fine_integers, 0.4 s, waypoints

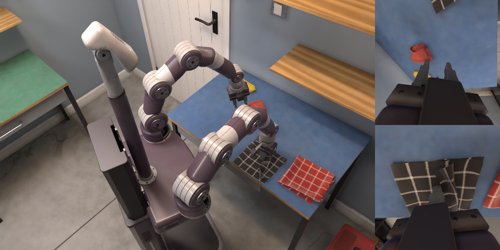R 497 -20 776, -2 3 -100, 46 -88 -4, 0. L 498 205 947, 20 7 -98, -95 27 -17, 40. Base. Camera -91 -702 2066, 21 62 -76, 91 -42 -9
49692,-1998,77617,-30153,-7428,150,0,49773,20527,94733,-17862,23375,-1015,3985,0,0,0

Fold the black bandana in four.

50728,-4310,77630,-30173,-7433,141,269,49749,20494,94741,-17864,23376,-1016,4078,25,84,-7
